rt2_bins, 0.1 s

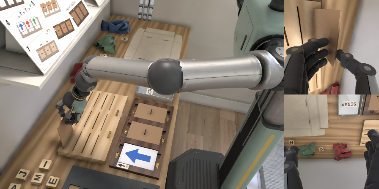R 530 -280 408, 0 0 -100, 0 100 0, 126, tips 0 -75 145, 23 74 147, 0 74 147, -23 74 147. L 766 245 154, 42 -2 -91, 90 -4 42, 12, tips 0 16 145, 23 -15 147, 0 -14 146, -23 -15 147. Base. Camera 414 912 963, 6 -73 -68, -99 -15 8

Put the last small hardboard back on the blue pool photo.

0 128 128 128 128 128 128 0 128 128 128 128 128 128 128 128 128 128 128 128 128 128 128 128 128 128 248 128 127 128 128 129 128 128 128 128 128 129 128 128 128 128
